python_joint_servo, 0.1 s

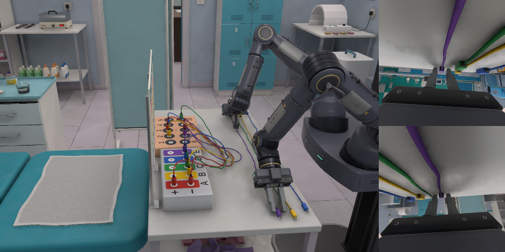R joints 20 52 18 109 -98 86 -23, 434 -395 17, 1 -82 -57, 100 1 0, 21. L joints 0 54 4 109 -84 79 -18, 428 333 17, 0 82 -57, -100 0 0, 22. Torso joints 499. Base. Camera 765 1123 672, -8 -90 -43, -100 8 1
right.servo_j([0.353, 0.908, 0.313, 1.896, -1.712, 1.498, -0.403])
right.gripper.move(0.021)
left.servo_j([0.002, 0.934, 0.067, 1.898, -1.468, 1.385, -0.314])
left.gripper.move(0.022)
torso.move(0.499)
base.move(0.000, 0.000, 0.000)

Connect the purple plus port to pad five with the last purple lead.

right.gripper.move(0.003)
left.gripper.move(0.000)
